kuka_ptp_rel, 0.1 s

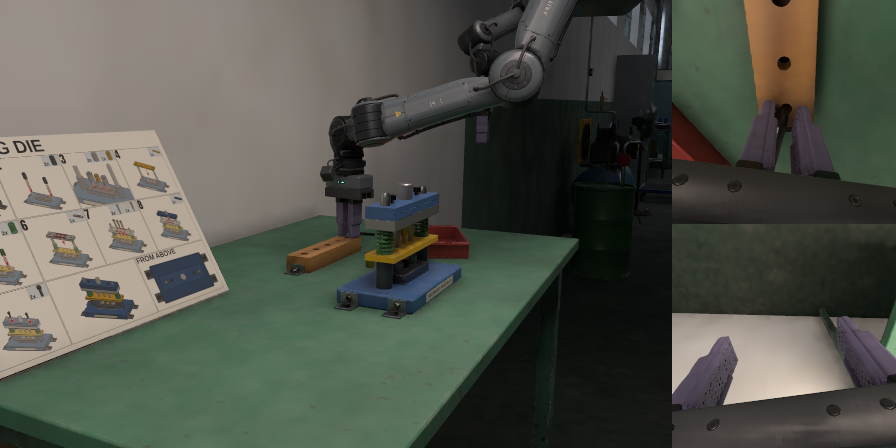R joints 48 73 -84 133 -71 -32 144, 245 -306 1067, 0 0 -100, 0 100 0, 94. L joints 15 10 -2 64 -42 -75 -75, 483 275 893, 0 0 -100, 90 -43 0, 18. Torso joints 678. Base. Camera 139 1605 1160, 27 -95 -18, -96 -27 0

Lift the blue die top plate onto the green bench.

L: PTP_REL {A1 -0.58, A2 -1.01, A3 2.49, A4 2.84, A5 -2.42, A6 -2.96, A7 0.69}
L: GRIP(58.4)
